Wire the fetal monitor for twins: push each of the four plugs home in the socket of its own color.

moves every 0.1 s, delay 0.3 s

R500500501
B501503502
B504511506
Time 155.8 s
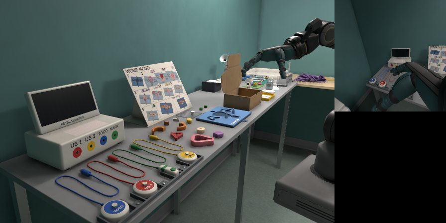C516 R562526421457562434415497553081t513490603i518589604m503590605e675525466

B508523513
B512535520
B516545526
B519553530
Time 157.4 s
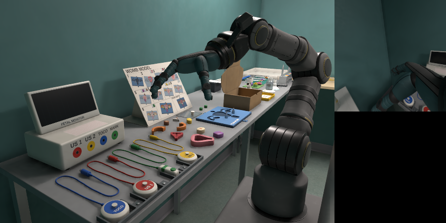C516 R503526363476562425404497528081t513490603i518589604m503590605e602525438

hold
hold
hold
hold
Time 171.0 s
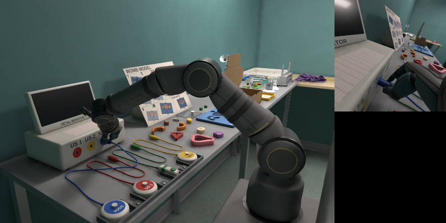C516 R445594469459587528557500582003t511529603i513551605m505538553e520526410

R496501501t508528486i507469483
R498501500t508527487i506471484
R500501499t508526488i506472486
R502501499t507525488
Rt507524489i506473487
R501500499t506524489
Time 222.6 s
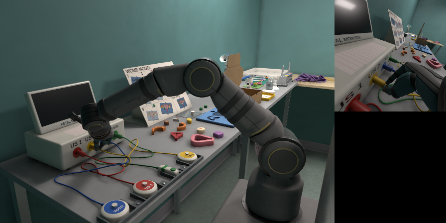C516 R441594454458586527554500584000t513531604i513547605m506537557e520525406

R498499502t501512496i502487495m500500498
R496500503t502514494i503485493
R495500503i503484493m500500498
R495501503t502508497i502490496m500500499
Rt501504499i500492497m500500502
R495502503m500499503
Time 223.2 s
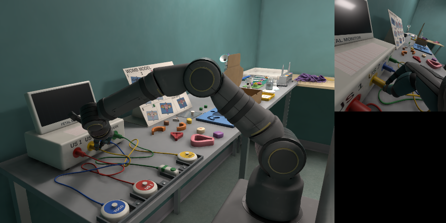C516 R441594454458587527554500584000t512532604i514546605m506538554e520526406

Rm500499504
hold
Rm500500502
hold
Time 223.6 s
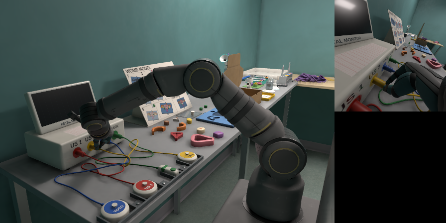C516 R441593454458587527554500584000t512533604i513547605m506537555e520526406

hold
R497502502
R499501501
R501501500
R503501499
hold
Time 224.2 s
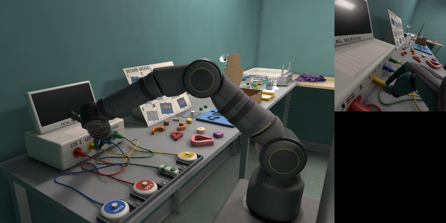C516 R441593454458586527554500584000t512533604i513547605m506537558e520526406

hold
Rt501505498i501494498
hold
hold
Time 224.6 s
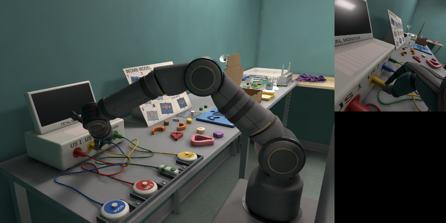C516 R441593454457586527554500584000t514532604i514545605m506537558e521525406

Rt500502499i501497499
Rt500499500i500499500
R499500501i500501500
R500498500
R503493498t500499500i500501499
R507486496t500497500i500502499
R513476493t499491501i499509500m500500501
R517469490t499495501i499505501m500500502
R523463487t499492501i499508501
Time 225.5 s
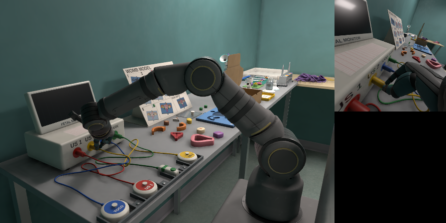C516 R441593454458586527554500584000t514531604i514547605m506537558e521524406

R526461485t499489500i499511500m500500502
R528461484t500484500i500516500
R528464484t500482500i500518500m500500502
R522472487t500481500i500518500
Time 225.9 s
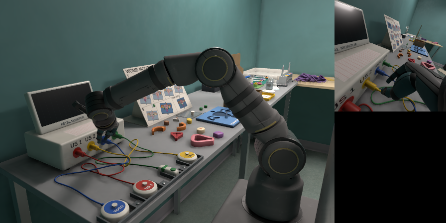C516 R447583450457586527554500584008t513524605i513554605m506537560e528518404

R516480491t500481499i500518499
R508490496t500485498i500515498
hold
Rt500496499
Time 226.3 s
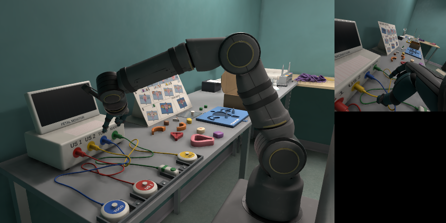C516 R456570444457586527554500584038t513505605i513574606m506537562e539511400

hold
hold
hold
hold
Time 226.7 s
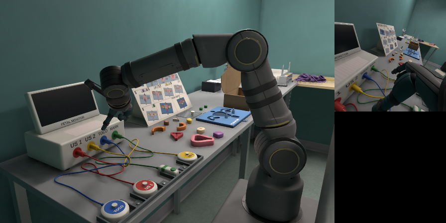C516 R458568443457586527554500584060t513490603i512589604m506537562e542509400

hold
hold
hold
hold
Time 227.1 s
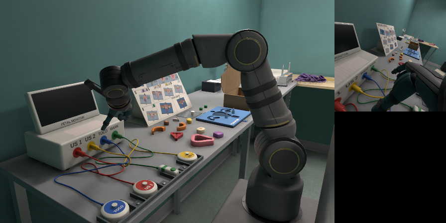C516 R458568443458586527554500584061t513490603i513590604m506537562e542509400

hold
hold
hold
hold
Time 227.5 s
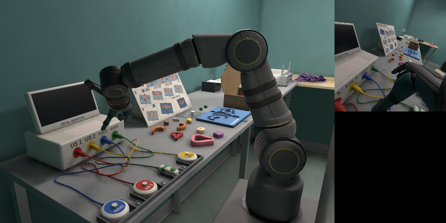C516 R458568443458586527554500584061t513490603i513590604m506537562e542509400

done
